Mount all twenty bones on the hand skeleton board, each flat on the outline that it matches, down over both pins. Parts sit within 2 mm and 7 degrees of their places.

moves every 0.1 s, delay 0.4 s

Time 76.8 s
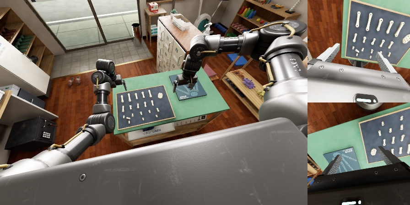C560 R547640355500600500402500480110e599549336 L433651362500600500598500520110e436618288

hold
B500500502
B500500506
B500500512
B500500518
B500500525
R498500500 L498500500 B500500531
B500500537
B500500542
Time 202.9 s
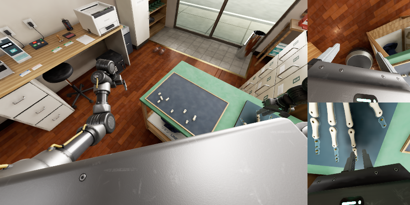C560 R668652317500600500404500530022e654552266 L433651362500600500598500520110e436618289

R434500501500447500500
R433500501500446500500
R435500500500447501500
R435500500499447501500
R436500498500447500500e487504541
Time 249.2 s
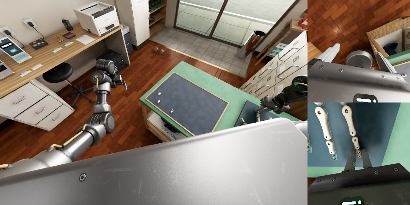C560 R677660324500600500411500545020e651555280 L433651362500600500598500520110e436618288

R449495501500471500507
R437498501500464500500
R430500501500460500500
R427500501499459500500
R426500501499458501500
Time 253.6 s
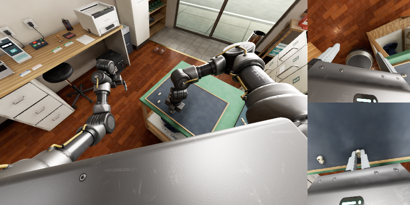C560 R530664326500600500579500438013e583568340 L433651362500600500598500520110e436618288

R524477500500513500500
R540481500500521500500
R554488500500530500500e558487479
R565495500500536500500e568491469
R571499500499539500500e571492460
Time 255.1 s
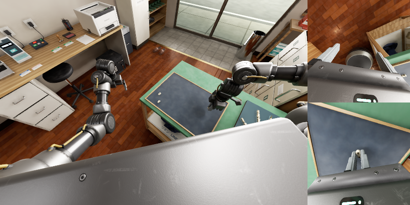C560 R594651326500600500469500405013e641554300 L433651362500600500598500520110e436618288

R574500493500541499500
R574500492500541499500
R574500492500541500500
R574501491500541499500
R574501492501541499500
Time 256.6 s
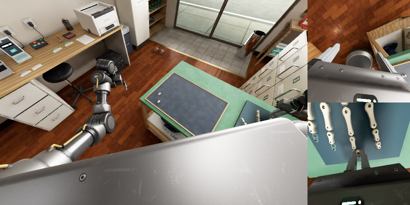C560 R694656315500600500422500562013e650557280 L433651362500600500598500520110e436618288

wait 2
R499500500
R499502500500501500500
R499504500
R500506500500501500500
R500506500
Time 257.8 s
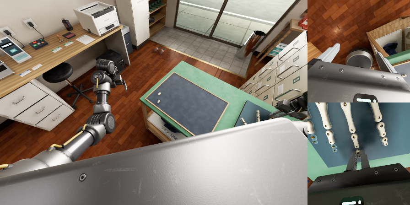C560 R695659315500600500424500565013e650559282 L433651362500600500598500520110e436618288

hold
hold
R500501500500500500510
R500501500500500500507
hold
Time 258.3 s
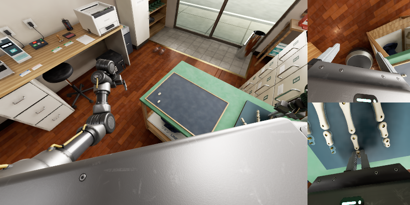C560 R695661315500600500424500565013e649560282 L433651362500600500598500520110e437618288

hold
R500499500
R499495500
R499491500
R499485500
R498481500500499500500
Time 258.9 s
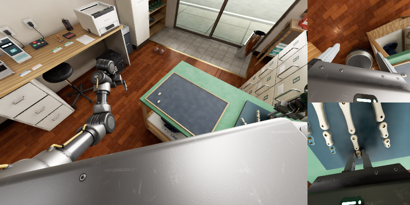C560 R695662315500600500424500565020e649560282 L433651362500600500598500520110e436618288

R491480501500496500500
R481482503500491500500
R466487505500484500500
R452492508500478501507
R438497510500471501500
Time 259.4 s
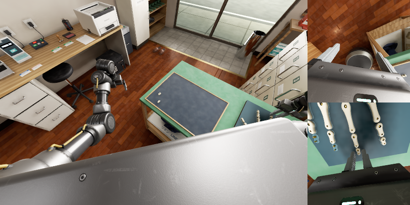C560 R694656315500600500423500564020e650557280 L433651362500600500598500520110e436618288

R428499512500466500500
R423500512500464500500
R421500513499463501500
R421500513499463501500
R422500513500463501500
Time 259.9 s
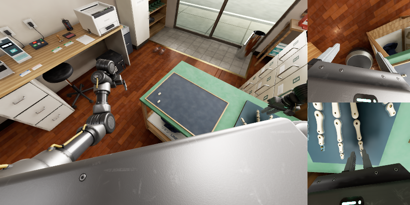C560 R674651319500600500406500535026e654552270 L433651362500600500598500520110e436618289

R421501513500463501500
R421500513500463501500
R422500512499464500500e483508547
R421500513500463500500e477507553
R422500514500463500500e472505557
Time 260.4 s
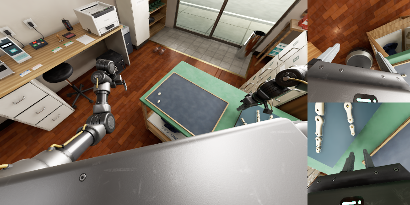C560 R636651325500600500403501474027e653552273 L433651362500600500598500520110e436618288

R422500512499463501500
R422500512499464500500
R421500513500464501500
R421500513500463501500e442503559
R421499512500463500500e436496557
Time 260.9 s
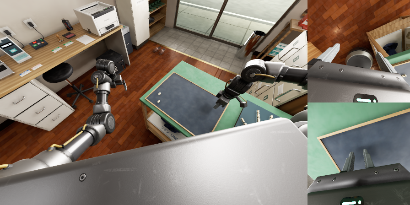C560 R599651331501600501436501423027e644555295 L433651362500600500598500520110e436618288

R422499513500463500500e429496552
R422500512500464500500e425495545
R422500513500463500500e423493538
R422499513500463500500e421492531
R425500512500465500500e426496522
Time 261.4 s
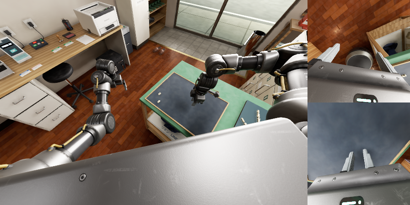C560 R561651337500600500492500400027e618558324 L433651362500600500598500520110e436618288

R430502511500467501500e430498515
R442505509500472501500e443502508
R455509507500479501500
R472516504501487500500
R484521503501493500500
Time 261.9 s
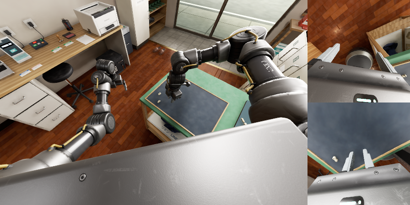C560 R525651343501600500550499414027e582555342 L433651362500600500598500520110e437618288

R494522501
R498519501500499501500e498517498
R501514500e502514498
R501509500
hold
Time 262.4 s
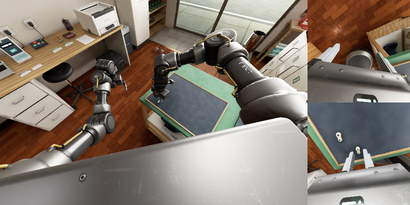C560 R508658346501600500572499431027e561559344 L433651362500600500598500520110e437618288

hold
R500500500
hold
hold
R500500500500500500473
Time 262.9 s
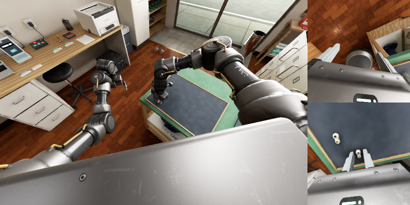C560 R507664346500600500572500431027e560565343 L433651362500600500598500520110e436618288

hold
hold
hold
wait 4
R500497500
R500493500
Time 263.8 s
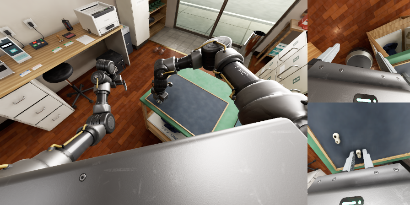C560 R507664346500600500572500431017e560565343 L433651362500600500598500520110e436618288

R502486499500501500500
R505480498500502500500
R513477496500506500500
R525476494500512500500
R540481490500519500500
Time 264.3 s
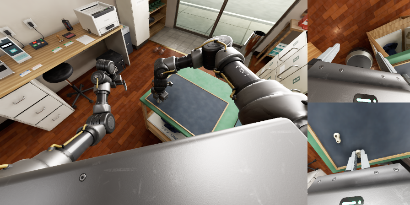C560 R507662346500600500572500431013e561564343 L433651362500600500598500520110e436618288

R555489487499526500500
R565495484499531500500
R573499483499535499500e571499481
R576500482500536499500e571497475
R576500481500537500500e572497467
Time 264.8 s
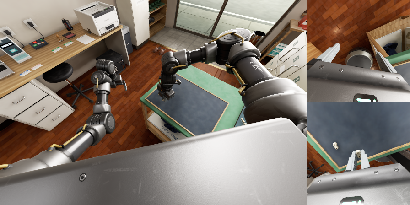C560 R519652343500600501558501419013e572558343 L433651362500600500598500520110e437618288

R575499481500537500500e572497460
R576500481499536500500e571497452
R575501481499536500500e566498446
R575500481500536500500e562494440
R576500481500537499500
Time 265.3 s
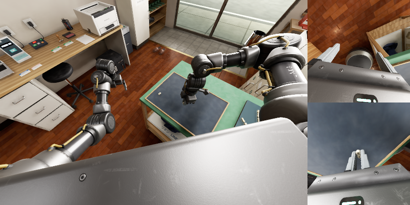C560 R557651334500600501497501400013e612557329 L433651362500600500598500520110e437618288

R575499482500536499500
R575500482500536500500
R575500482500536500500
R575500481500536500500
R576500481500537499500
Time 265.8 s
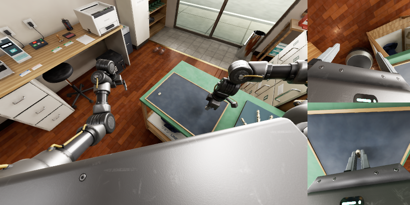C560 R590651326500600500445500416013e637555306 L433651362500600500598500520110e436618288

R576500482500537499500
R575500482500536499500
R575500482500536500500e505498462
R576500481500536500500e504500469
R576500481500537499500e503501479
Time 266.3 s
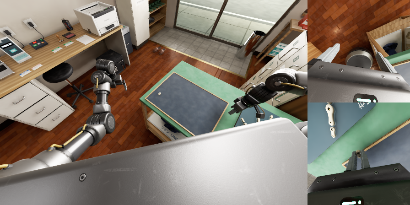C560 R626651317500600500407500463013e652552274 L433651362500600500598500520110e436618289

R576500481500537499500e501500488
R575501482500536499500e501501500
R574503483500536499500e498503510
R570506484500534499500
R561509486500530499500
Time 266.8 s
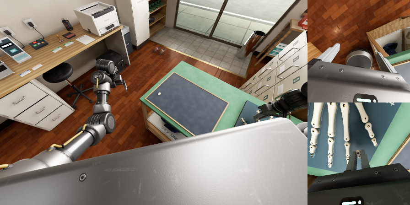C560 R663651308499600500403499523013e655551257 L433651362500600500598500520110e436618289

R551510488500524499500
R537509493500517499500
R522508496500510499500
R509506498
R502504500
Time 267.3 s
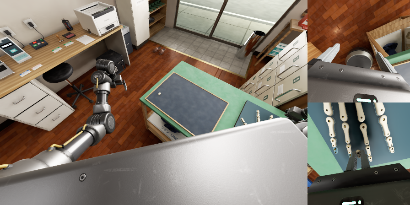C560 R696654300499600500430499571013e655553263 L433651362500600500598500520110e436618288

hold
R499500501500500500500
hold
hold
R500500500
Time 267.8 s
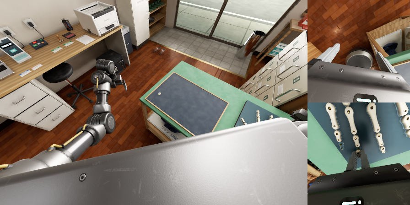C560 R704657298500600500440500580013e653555272 L433651362500600500598500520110e436618288

R500502500
R499504500500501500500
R499506500
R499506499
R500506499
R500505500
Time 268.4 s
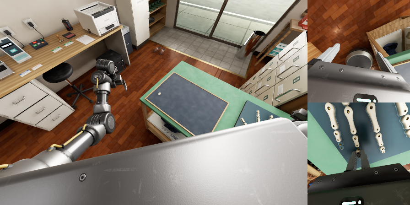C560 R704657299500600500440500580013e653556272 L433651362500600500598500520110e436618288

R500505500
R500505500
hold
hold
hold
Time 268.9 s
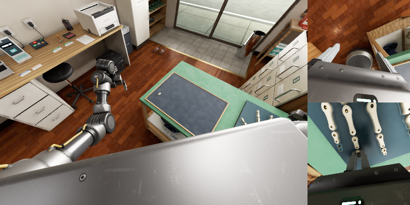C560 R704660299500600500440500580013e652556274 L433651362500600500598500520110e436618288

R499500500500500500510
R499500500500500500507
hold
R500500499
R500498499
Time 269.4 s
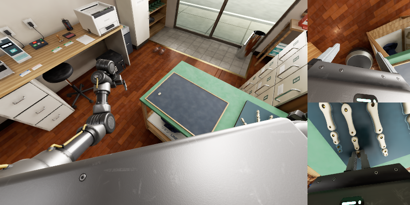C560 R704661298500600500440500580013e652557274 L433651362500600500598500520110e436618288

R500494500
R500488501
R500483500
R495480501500498500500
R487480504500494500500
R474484508499488500500
